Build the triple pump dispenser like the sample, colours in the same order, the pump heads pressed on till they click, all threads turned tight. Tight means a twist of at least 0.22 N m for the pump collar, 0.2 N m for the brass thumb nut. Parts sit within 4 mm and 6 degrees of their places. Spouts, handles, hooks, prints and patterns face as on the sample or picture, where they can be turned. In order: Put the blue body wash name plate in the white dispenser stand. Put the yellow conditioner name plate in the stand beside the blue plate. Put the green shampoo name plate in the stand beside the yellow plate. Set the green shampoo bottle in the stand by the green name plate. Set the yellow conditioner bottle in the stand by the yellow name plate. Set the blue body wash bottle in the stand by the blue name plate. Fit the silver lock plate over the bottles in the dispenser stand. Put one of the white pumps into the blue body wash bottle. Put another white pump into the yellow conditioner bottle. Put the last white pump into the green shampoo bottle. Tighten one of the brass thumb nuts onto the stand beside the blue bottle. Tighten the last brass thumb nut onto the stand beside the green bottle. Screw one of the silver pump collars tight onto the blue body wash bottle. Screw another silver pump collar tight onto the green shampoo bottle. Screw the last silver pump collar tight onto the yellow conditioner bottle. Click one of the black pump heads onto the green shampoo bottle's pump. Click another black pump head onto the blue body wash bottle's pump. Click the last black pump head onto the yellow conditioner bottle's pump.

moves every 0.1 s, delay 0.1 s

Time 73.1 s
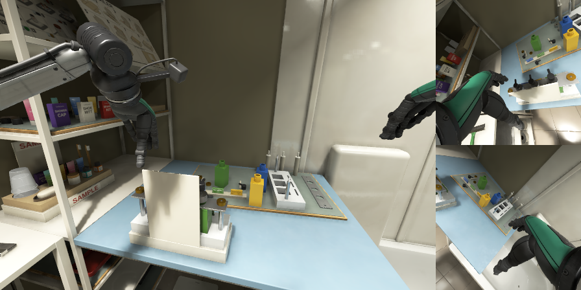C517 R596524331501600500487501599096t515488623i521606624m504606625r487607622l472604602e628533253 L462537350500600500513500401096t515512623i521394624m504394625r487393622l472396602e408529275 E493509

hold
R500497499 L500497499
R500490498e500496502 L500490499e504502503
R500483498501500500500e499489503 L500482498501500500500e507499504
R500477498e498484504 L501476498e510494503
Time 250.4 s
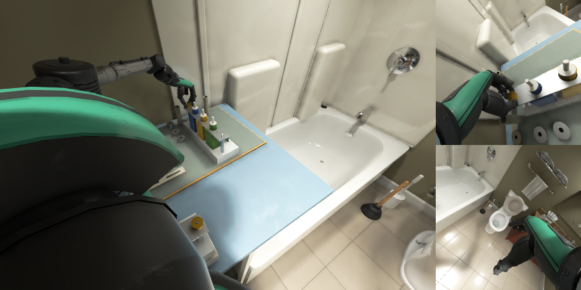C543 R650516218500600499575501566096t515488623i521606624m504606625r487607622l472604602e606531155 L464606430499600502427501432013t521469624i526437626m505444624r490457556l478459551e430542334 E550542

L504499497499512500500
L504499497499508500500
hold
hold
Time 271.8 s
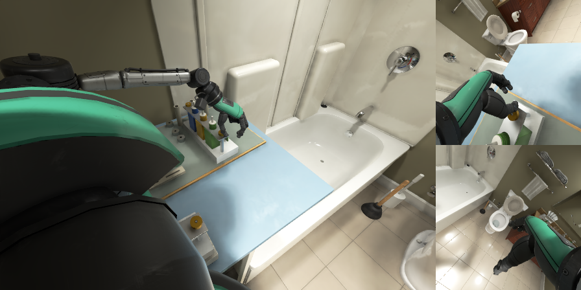C543 R650515218500600499575501566096t515488623i521606624m504606625r487607622l472604602e605531155 L511605374500600502400500502032t522474624i524427625m506427625r490460566l478461559e421538329 E550542

L491501503t495507501
L492501506t494508501
L493500508t492506500
L496500511t491505500
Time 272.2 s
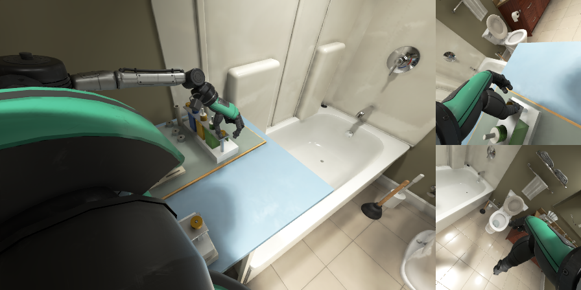C543 R650515218500600499575501566096t515488623i521606624m504606625r487607622l472604602e606531155 L508605374500600502400500502037t522479625i524427625m506427625r490460566l478461559e420538328 E550542

L500500511t491502500
L504500510t492498500
L507499508t494495499
L508499505t498495499
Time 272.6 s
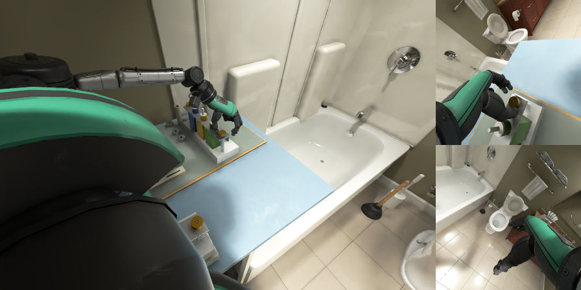C543 R650515218500600499575501566096t515488623i521606624m504606625r487607622l472604602e606531155 L507605378500600502400500502043t513485625i524427625m506427625r490460566l478461559e422538329 E550542

L509499501t500494499
L508500498t502495500
L508500496t504495500
L507500493t505494500
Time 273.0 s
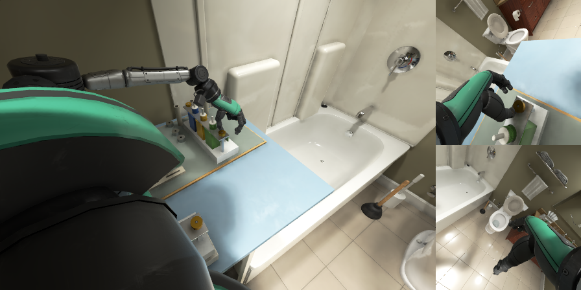C543 R650515218500600499575501566096t515488623i521606624m504606625r487607622l472604602e606531155 L510605379500600502400500502040t509482624i524427625m506427625r490460566l478461559e424539330 E550542

L505500491t507494500
L502500489t509494500
L499500487t511496500
L495501488t511500501
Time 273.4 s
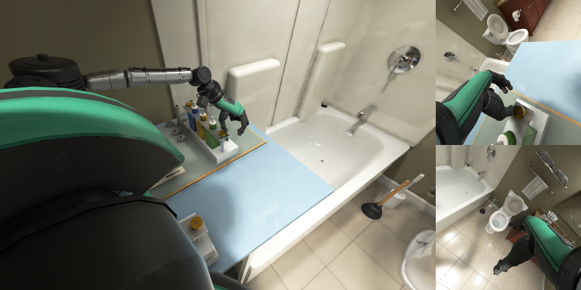C543 R650515218500600499575501566096t515488623i521606624m504606625r487607622l472604602e606531154 L513605377500600502400500503032t508475623i524427625m506427625r490460566l478461559e424539330 E550542

L491501492t509505502
L489501496t506507502
L489501500t503509502
L490502503t499510501
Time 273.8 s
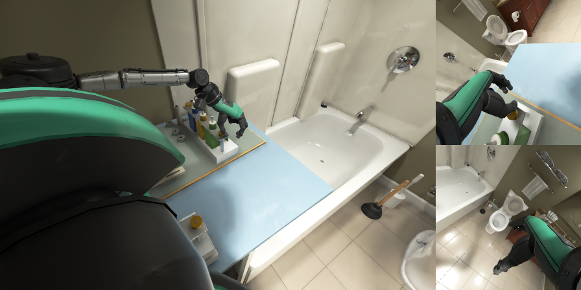C543 R650515218500600500575501566096t515488623i521606624m504606625r487607622l472604602e605531155 L511605374500600502400500502029t520471624i524427625m506427625r490460566l478461559e421538329 E550542

L490502505t496510501
L492501508t494509501
L493501509t492507500
L490500508t491504500
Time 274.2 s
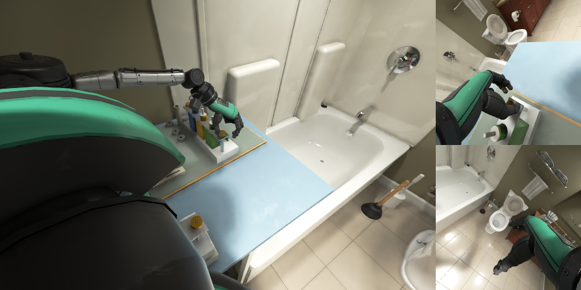C543 R650515218500600499575501566096t515488623i521606624m504606625r487607622l472604602e606531155 L507605375500600502400500502038t523480625i524427625m506427625r490460566l478461559e420538328 E550542

L487501505t491501499
L490501501t496497500
Lt500496500
Lt502496500
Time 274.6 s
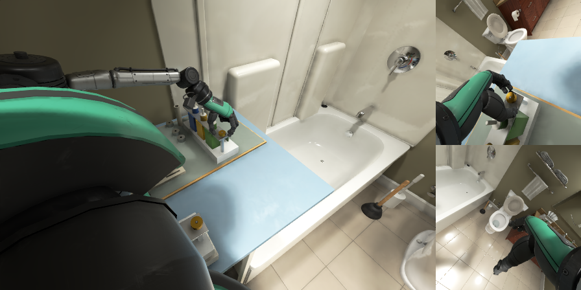C543 R650515218500600499575501566096t515488623i521606624m504606625r487607622l472604602e606531155 L503606377500600502400500502041t513483624i524427625m506427625r490460566l478461559e419537326 E550542

Lt502497500
L501500501
L506499500
L512498500
